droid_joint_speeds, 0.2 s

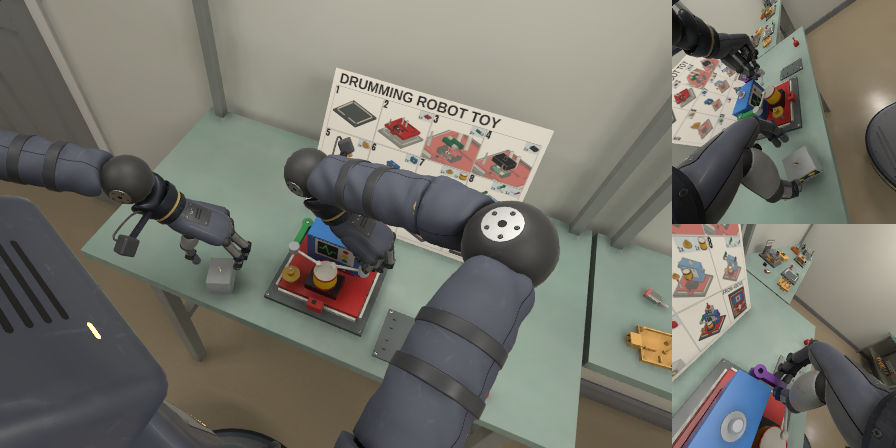R joints 109 14 -116 96 97 -105 166, 495 -122 910, 2 -3 -100, 0 -100 3, 7, tips 15 35 124, 24 57 126, 6 57 125, -10 42 56, -22 42 51. L joints 103 62 -113 131 85 -41 2, 395 134 881, 0 1 -100, -39 92 1, 59, tips 15 -10 124, 24 -84 125, 6 -84 125, -10 -41 66, -21 -39 60. Torso joints 616. Base. Camera 65 -207 1591, 56 20 -80, 40 -92 5

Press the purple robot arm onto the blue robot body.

[0.08, -0.04, -0.13, 0.02, 0.08, 0.12, 0.01, 1.00, 0.000, 0.000, 0.000, 0.000, 0.000, 0.000, 0.000, 0.000, 0.000, 0.000, 0.000, 0.000, 0.000, 0.000, 0.000, 0.01, 0.00, 0.00, 0.00, 0.01, 0.00, -0.01, 0.38, 0.000, 0.000, 0.000, 0.000, 0.000, 0.000, 0.000, 0.000, 0.000, 0.000, 0.000, 0.000, 0.000, 0.000, 0.000, -0.003, 0.000, 0.000, 0.00]
